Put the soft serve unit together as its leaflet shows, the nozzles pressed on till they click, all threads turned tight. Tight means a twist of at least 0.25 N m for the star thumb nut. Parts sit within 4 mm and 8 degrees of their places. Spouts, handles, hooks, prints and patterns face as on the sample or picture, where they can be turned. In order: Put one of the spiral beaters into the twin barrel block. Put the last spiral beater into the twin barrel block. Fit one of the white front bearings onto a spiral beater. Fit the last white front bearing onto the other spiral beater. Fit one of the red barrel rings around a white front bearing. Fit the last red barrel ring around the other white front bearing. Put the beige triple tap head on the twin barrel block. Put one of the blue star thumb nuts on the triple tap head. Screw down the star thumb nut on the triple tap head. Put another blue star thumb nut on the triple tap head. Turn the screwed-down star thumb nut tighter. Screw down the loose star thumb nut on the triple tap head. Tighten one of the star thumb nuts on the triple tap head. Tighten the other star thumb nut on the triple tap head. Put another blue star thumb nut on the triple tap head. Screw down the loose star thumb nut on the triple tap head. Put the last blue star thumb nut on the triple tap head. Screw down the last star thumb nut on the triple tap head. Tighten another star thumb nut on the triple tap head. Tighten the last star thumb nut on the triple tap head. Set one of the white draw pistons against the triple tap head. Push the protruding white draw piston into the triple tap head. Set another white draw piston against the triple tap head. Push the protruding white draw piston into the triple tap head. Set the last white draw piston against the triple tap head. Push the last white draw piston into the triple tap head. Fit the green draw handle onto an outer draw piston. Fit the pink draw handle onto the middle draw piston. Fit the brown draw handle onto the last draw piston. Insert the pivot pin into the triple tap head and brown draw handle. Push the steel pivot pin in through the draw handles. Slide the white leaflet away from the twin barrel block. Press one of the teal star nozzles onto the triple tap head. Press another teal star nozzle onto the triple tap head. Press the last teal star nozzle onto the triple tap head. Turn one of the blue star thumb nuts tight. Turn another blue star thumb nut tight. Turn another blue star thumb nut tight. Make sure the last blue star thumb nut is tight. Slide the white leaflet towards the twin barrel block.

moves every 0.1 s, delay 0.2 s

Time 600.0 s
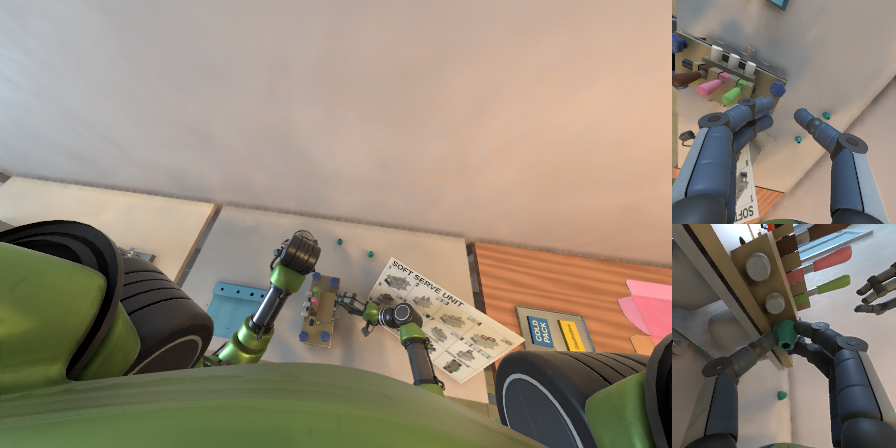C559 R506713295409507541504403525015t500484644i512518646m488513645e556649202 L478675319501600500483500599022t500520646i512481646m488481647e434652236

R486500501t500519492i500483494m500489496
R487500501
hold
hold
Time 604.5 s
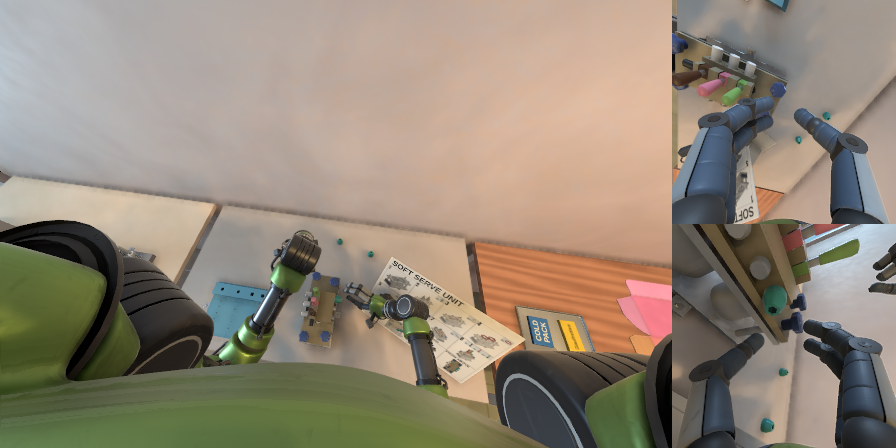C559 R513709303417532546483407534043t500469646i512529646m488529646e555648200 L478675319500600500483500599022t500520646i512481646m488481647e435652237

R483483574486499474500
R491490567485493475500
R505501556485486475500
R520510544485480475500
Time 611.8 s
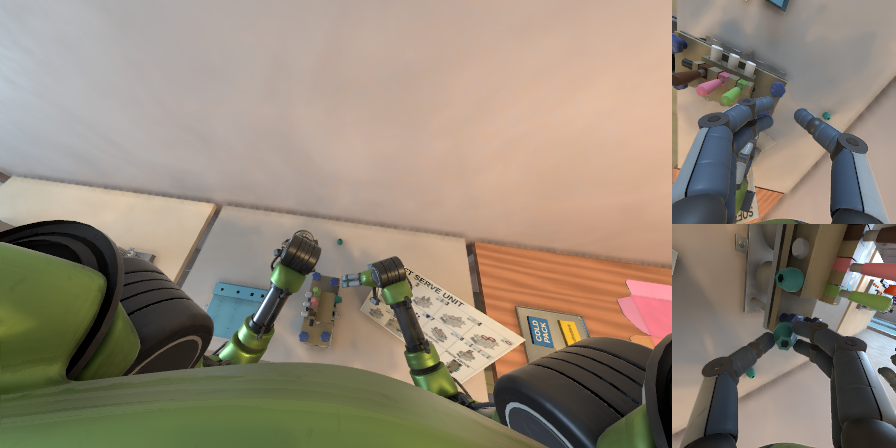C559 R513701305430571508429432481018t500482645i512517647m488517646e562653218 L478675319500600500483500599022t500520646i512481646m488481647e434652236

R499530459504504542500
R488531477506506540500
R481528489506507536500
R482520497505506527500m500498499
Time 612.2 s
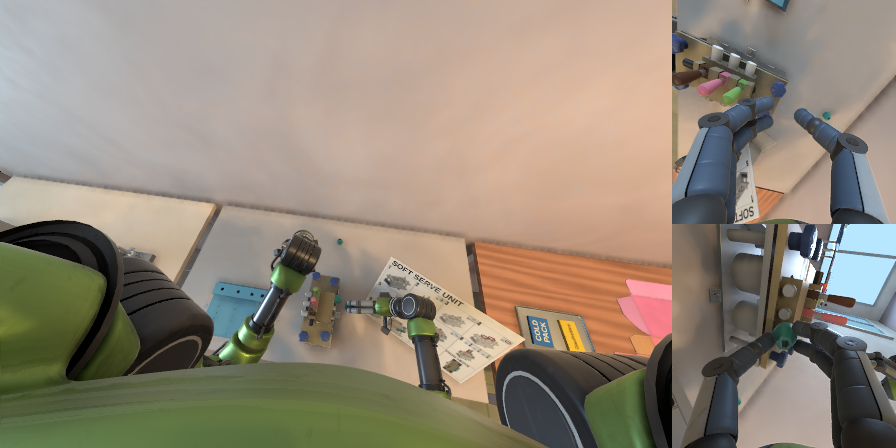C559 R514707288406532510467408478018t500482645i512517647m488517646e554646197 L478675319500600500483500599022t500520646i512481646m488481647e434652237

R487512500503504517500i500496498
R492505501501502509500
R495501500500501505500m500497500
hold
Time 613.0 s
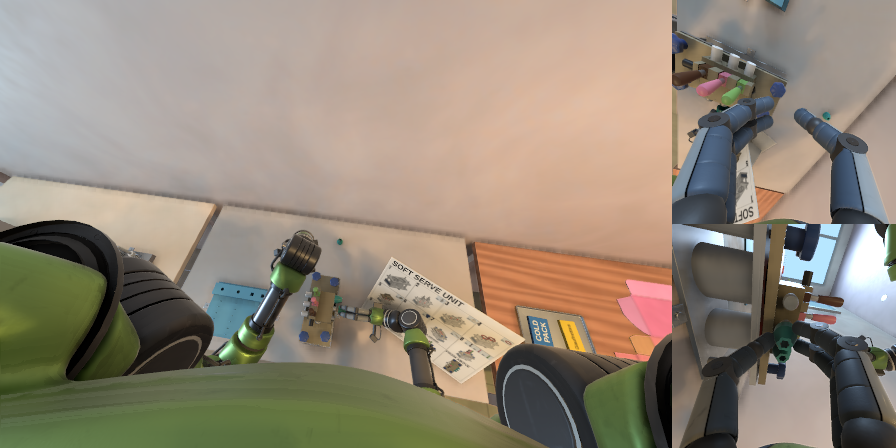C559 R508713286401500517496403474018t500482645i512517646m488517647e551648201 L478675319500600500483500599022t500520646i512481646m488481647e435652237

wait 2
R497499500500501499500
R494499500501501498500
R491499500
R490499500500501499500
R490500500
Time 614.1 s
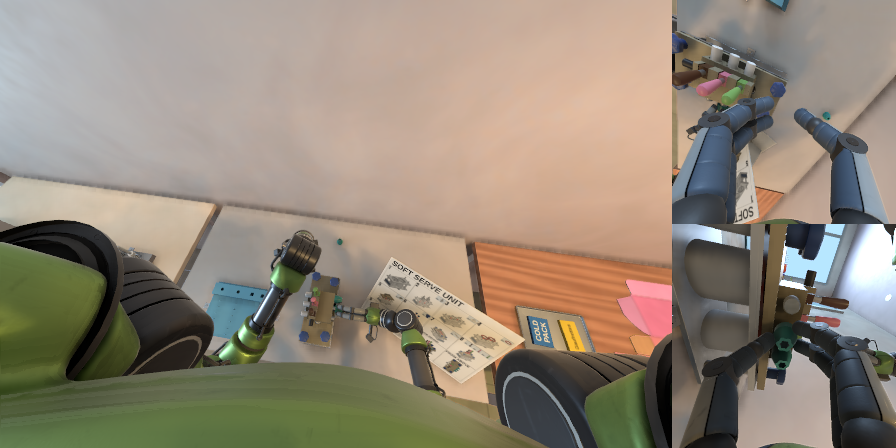C559 R505713287402501519494404474018t500482645i512517646m488517647e555648200 L478675319500600500483500599022t500520646i512481646m488481647e434652237

R485499502m500495499
R485499502t500509497i500494498m500495498
R485499502i500493498m500494498
R485499502t500510497m500493498
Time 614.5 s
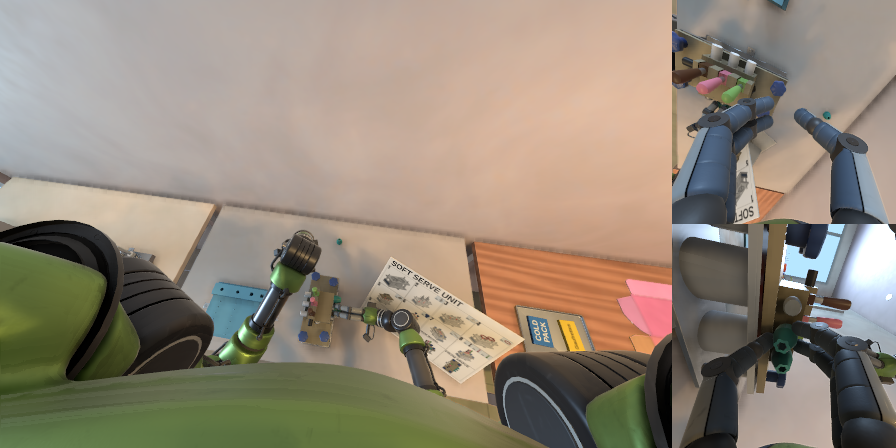C559 R502713287402501519494403475017t500482645i512517646m488517646e556648200 L477675319500600500483500599022t500520646i512481646m488481647e433652237

hold
Rt500512496i500491498m500492498
hold
Rt500513496i500490498m500490498
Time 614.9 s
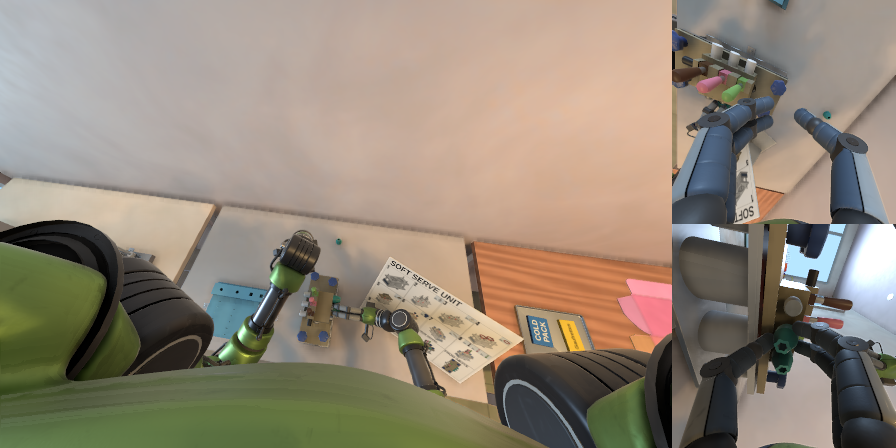C559 R500713287402502519493403475017t500483644i512517645m488517645e556648200 L477675319500600500483500599022t500520646i512481646m488481647e432652237

hold
R488499501t500514496i500488497m500489498
R491499501
R495499500t500516495i500487496m500487497
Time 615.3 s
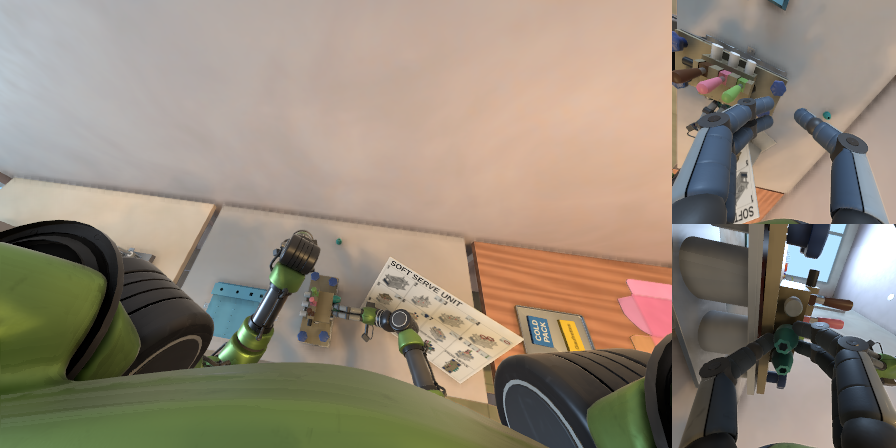C559 R500713287402502519493404475017t500483643i512517645m488517645e556648200 L477675319500600500483500599022t500520646i512481646m488481647e432652237

R498500500
R499500500t500509497i500493498m500493498
Rt500500499i500500501m500501500
Rt500498500i500502500m500502500
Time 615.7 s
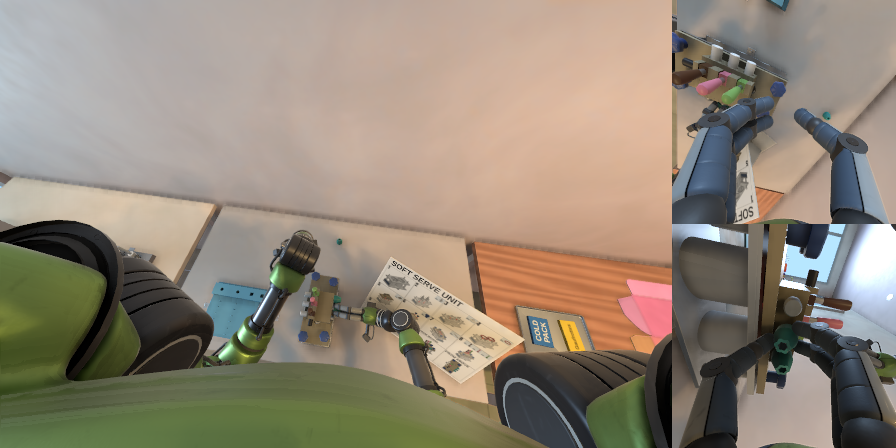C559 R502713287402502519493404475017t500483644i512517645m488517645e556648200 L477675319500600500483500599022t500520646i512481646m488481647e433652237

R498500500t500497500i500503500m500503500
Rt500497500i500504500m500504500
Rt500497500
Rt500497500i500503500m500503500
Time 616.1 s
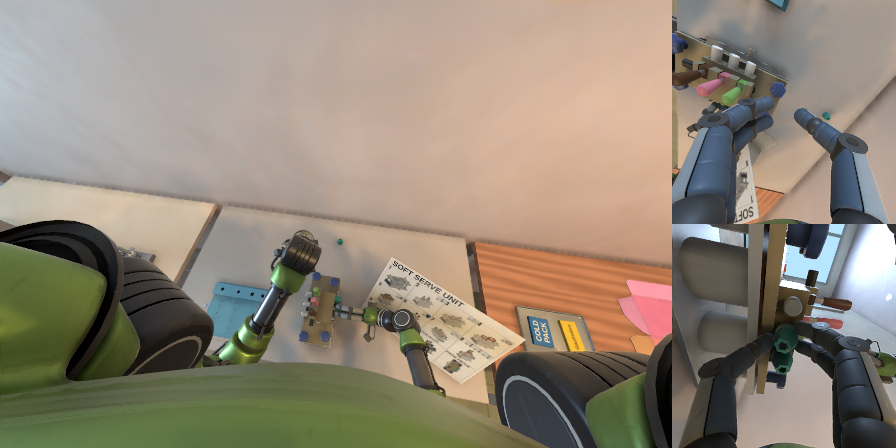C559 R503713287402501519494403475021t500481644i512519646m488519645e556648200 L478675319500600500483500599022t500520646i512481646m488481647e434652237

Rt500497500i500501500
Rt500497500m500501500
Rt500497500
R503500499
R508500498
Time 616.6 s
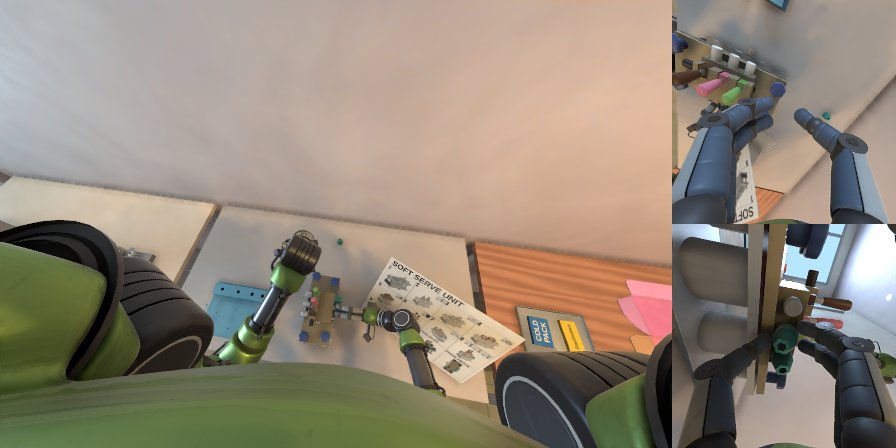C559 R503713287402501519494403475028t500478643i512522646m488523645e557648200 L478675319500600500483500599022t500520646i512481646m488481647e434652237

R512500498t500500501i500502500m500501500
R514500497t500499502m500502501
R512500497t500498502i500503501
R509500498m500502501
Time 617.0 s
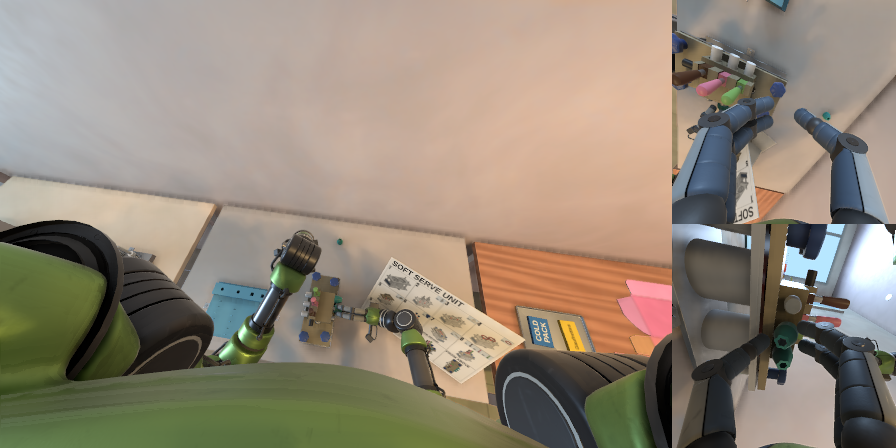C559 R505713287402501519494403475030t500476644i512523646m488523645e555648200 L478675319500600500483500599022t500520646i512481646m488481647e434652237

hold
Rt500499500
R501500499m500501500
hold
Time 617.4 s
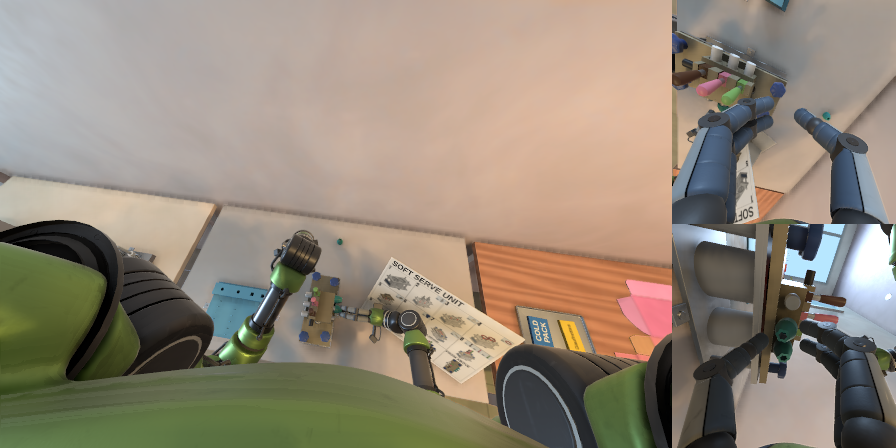C559 R508713286402501519494403475034t500474645i512525647m488525646e551648200 L478675319500600500483500599022t500520646i512481646m488481647e435652237

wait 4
R501495498
R503491496
R504486494
R504484494
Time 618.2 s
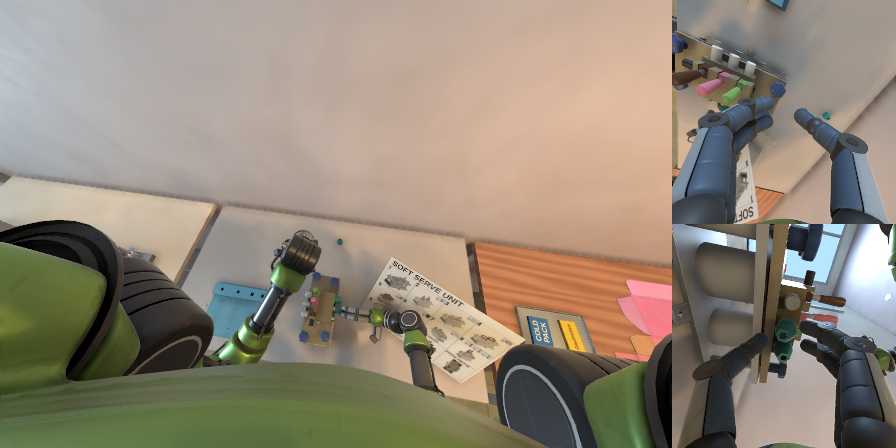C559 R508713286402501519494403475035t500473645i512525647m488525646e551648200 L478675319500600500483500599022t500520646i512481646m488481647e434652237

R501487495
R497491498
R493494500
R491496501
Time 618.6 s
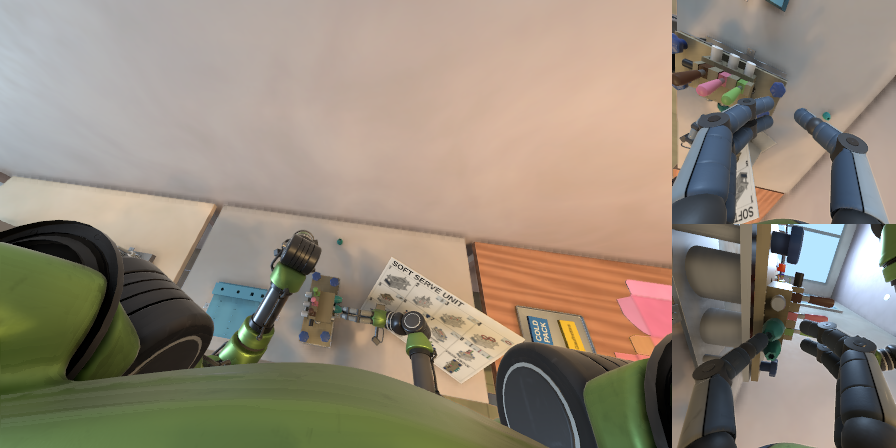C559 R510709284402502519494404475035t500473645i512525647m488525646e549646197 L478675319500600500483500599022t500520646i512481646m488481647e435652237

R489496502
R486495502
R485495502
R485495502t500505501
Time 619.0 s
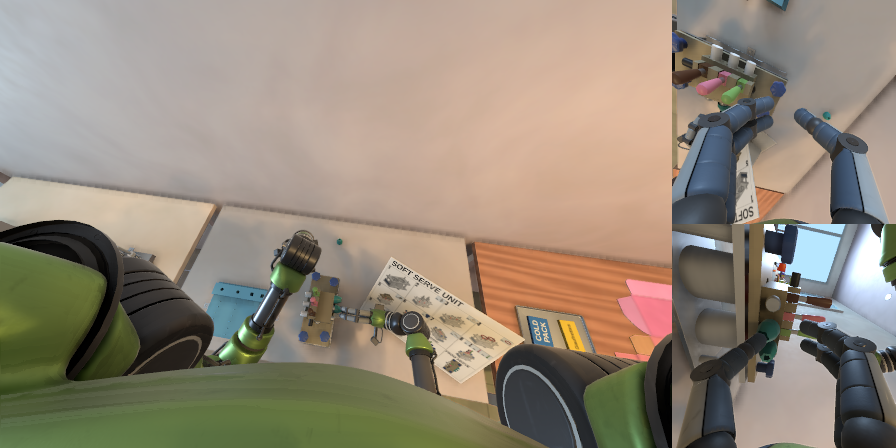C559 R508707284402502519493403475037t500471645i512525647m488525646e550646196 L478675319500600500483500599022t500520646i512481646m488481647e434652237

R485496502501499502500t500507501
R486496502t500508501
Rt500509501
Rt500510501
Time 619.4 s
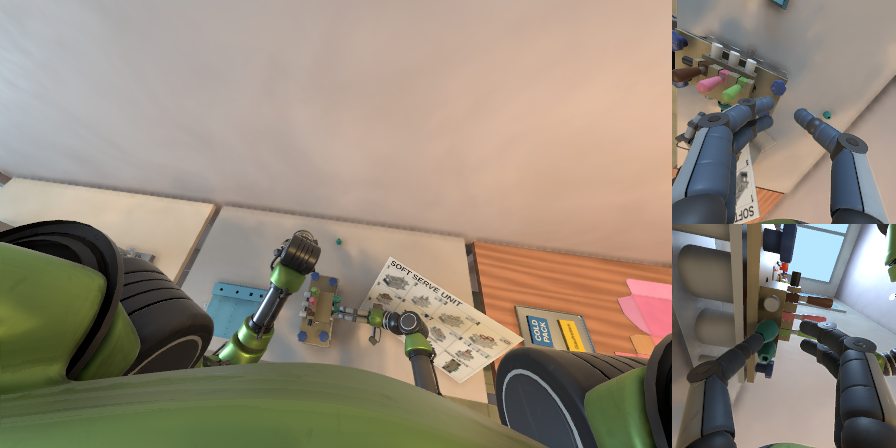C559 R506707285402504520491404475040t500468645i512525647m488525646e551645195 L477675319500600500483500599022t500520646i512481646m488481647e432652237

Rt500511500
Rt500512500
R485496502t500512500
R483496502t500513500
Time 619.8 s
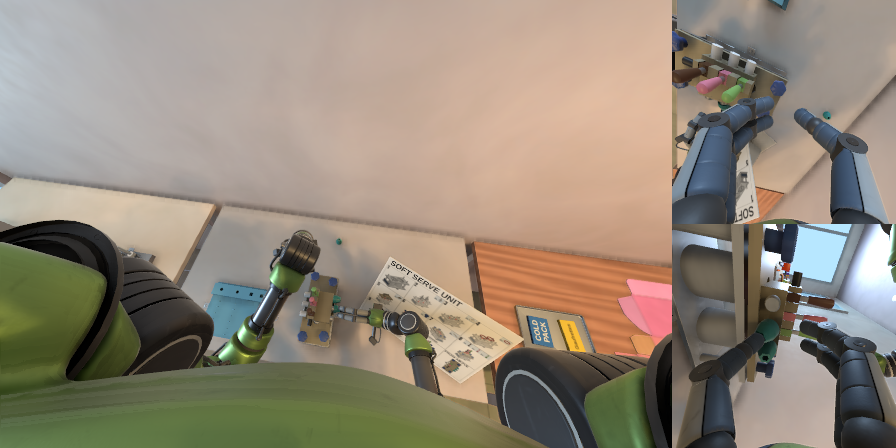C559 R506707285402506520489404475039t500469646i512525647m488525646e551645194 L477675319500600500483500599022t500520646i512481646m488481647e432652237

R482496502t500514499
R480495503t500514499
R479495503t500515499
Rt500515499
Rt500515499
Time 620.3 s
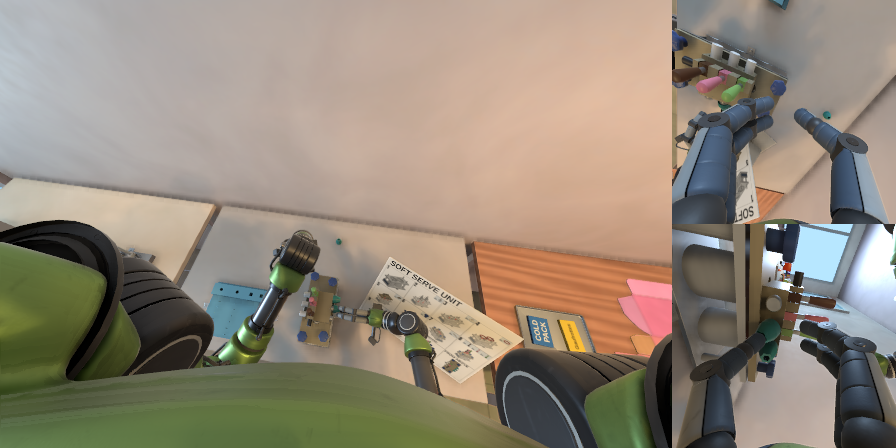C559 R505707285402507520488404475038t500470646i512525647m488525646e551645194 L476675319500600500483500599022t500520646i512481646m488481647e432652236

Rt500516499
hold
Rt500517499
hold
R478494503
R477494503t500517498
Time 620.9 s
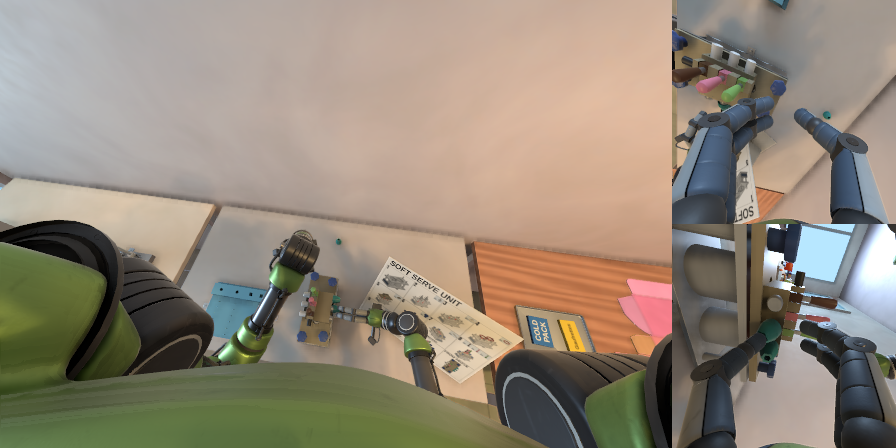C559 R505708285402508520487404476037t500471646i512525647m488525646e551645194 L476675319500600500483500599022t500520646i512481646m488481647e431652236

R475494503t500517498
R474493503t500518498
R495499499500500499500t500517499i500501500m500501500
R495499499
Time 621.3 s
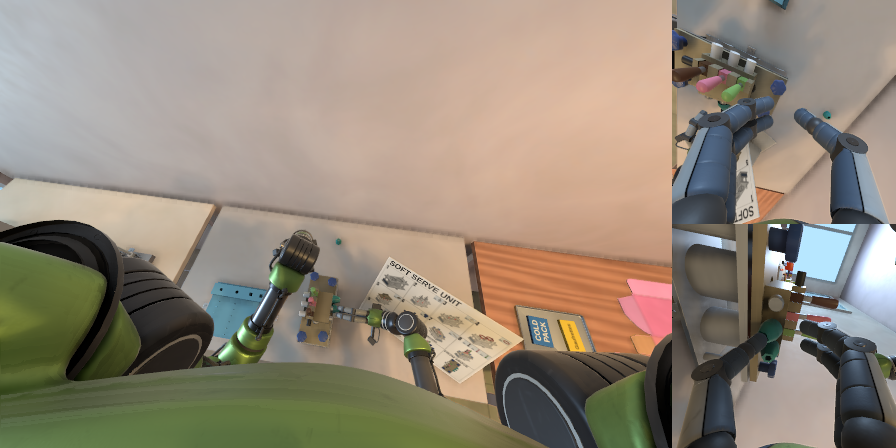C559 R504708285402508520487404476036t500472645i512525647m488525646e551645194 L476675319500600500483500599022t500520646i512481646m488481647e431652236

Rt500516498
Rt500514497
Rt500513497
Rt500512497
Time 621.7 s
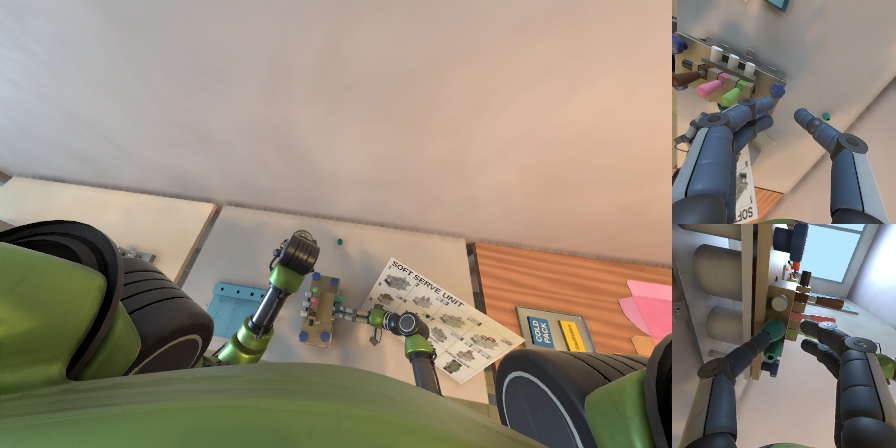C559 R508708285403513522482404476033t500476647i512526647m488526646e553644192 L477675319500600500483500599022t500520646i512481646m488481647e434652236

hold
Rt500511496
Rt500510496
R495497499i500499500m500499500
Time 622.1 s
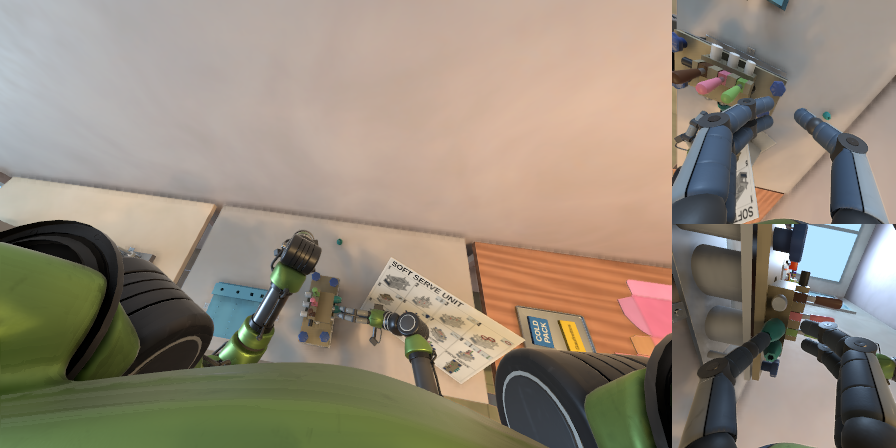C559 R507708284403511521484404476033t500476647i512526647m488526646e552644193 L478675319500600500483500599022t500520646i512481646m488481647e433652236

R498498499500499503500
R501501499501499505500t500510497
R499506501501498507500t500508498
R498509503501497509500
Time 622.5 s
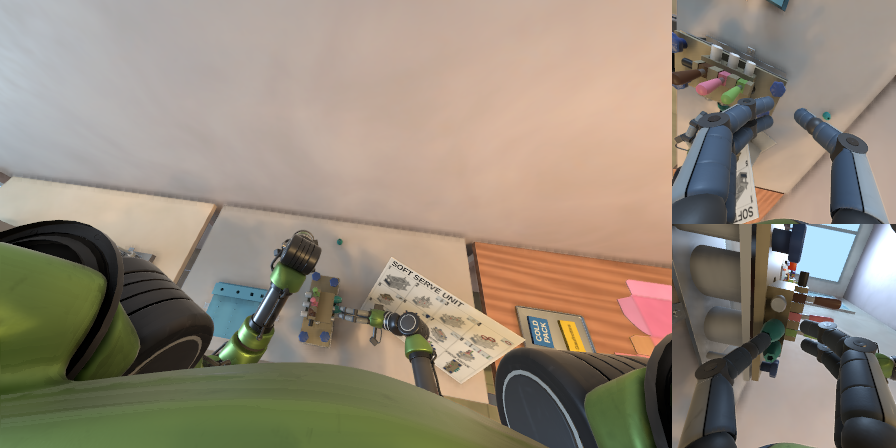C559 R508708284403510521485404476031t500477645i512526647m488526646e553644193 L478675319500600500483500599022t500520646i512481646m488481647e434652236

R497510504501497509500t500502500
R497508505501498508500t500498501
R497506504501499506500t500494502
Rt500492503
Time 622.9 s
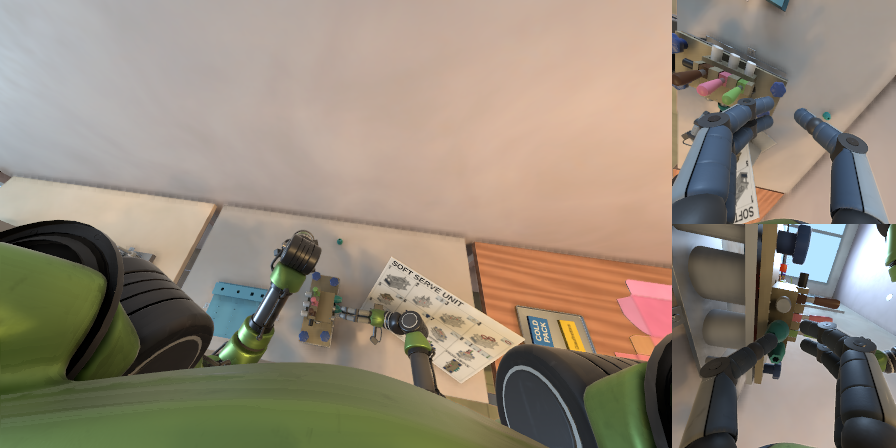C559 R508711285402501518494403475024t500485643i512525647m488525646e551647198 L478675319500600500483500599022t500520646i512481646m488481647e434652237

Rt500489503
R496500501t500489503
Rt500491502
hold
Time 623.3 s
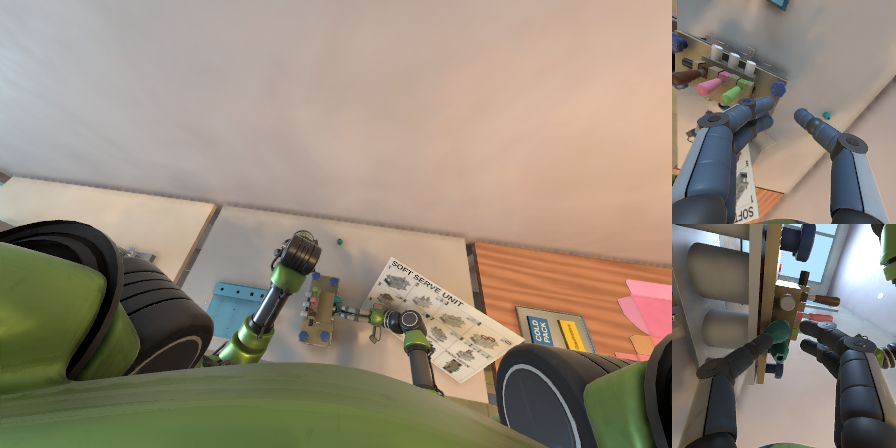C559 R508712286402497518498403474031t500477644i512525647m488525646e550648201 L478675319500600500483500599022t500520646i512481646m488481647e434652237

Rt500496501
hold
hold
R499498499t500499500
R500496499
